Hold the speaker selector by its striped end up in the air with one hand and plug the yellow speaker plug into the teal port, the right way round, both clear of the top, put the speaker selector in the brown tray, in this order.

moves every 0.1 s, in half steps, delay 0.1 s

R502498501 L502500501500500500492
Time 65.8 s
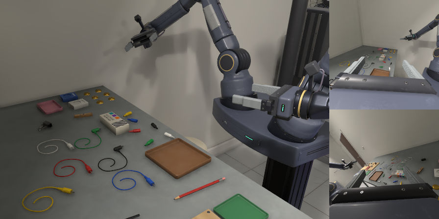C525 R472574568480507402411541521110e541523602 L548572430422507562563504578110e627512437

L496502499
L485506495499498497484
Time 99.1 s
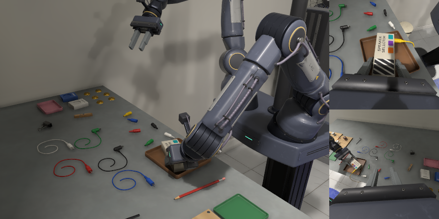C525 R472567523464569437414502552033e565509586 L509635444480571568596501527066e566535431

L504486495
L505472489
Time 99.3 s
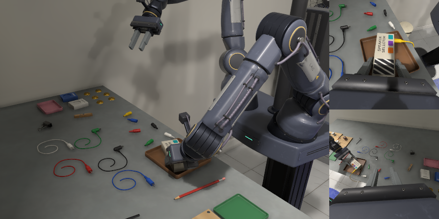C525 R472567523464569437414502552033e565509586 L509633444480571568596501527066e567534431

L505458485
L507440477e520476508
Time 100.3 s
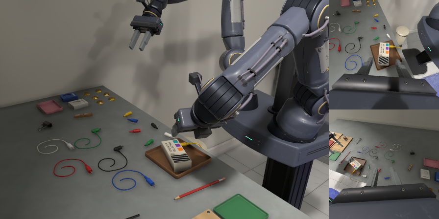C525 R472567523464569437414502552033e565509586 L513600429480571568596501527066e580523433

hold
hold
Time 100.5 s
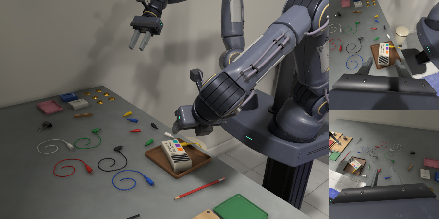C525 R472567523464569437414502552033e565509586 L513599429480571568596501527066e580523433

hold
hold
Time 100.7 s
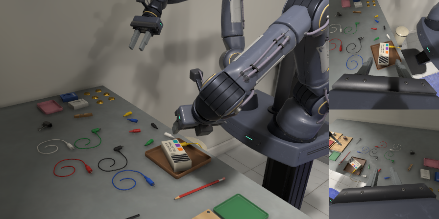C525 R472567523464569437414502552033e565509586 L513599429480571568596501527066e580523433

hold
hold
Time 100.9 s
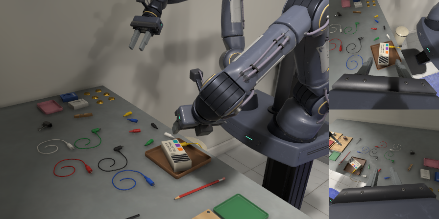C525 R472567523464569437414502552033e565509586 L513599429480571568596501527066e580523433

hold
L502500501
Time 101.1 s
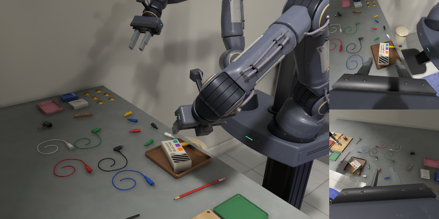C525 R472567523464569437414502552033e565509586 L513599429480571568596501527066e580523433

hold
hold
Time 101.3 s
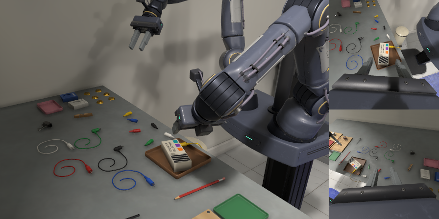C525 R472567523464569437414502552033e565509586 L513599429480571568596501527066e580523433

done
